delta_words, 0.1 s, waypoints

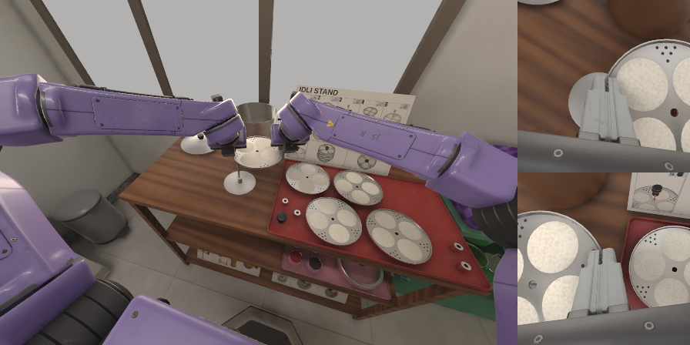R 75 329 454, -5 78 63, 100 0 8, 2. L -85 328 441, -5 77 63, 100 -1 8, 2. Base. Head 17 45. Camera 1285, 0 71 71, 100 0 0

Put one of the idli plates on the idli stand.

R left 63 down 5 away 5 tipaway 0 close 2 L left 62 down 6 away 5 tipleft 1 close 1 B500500500 E498499
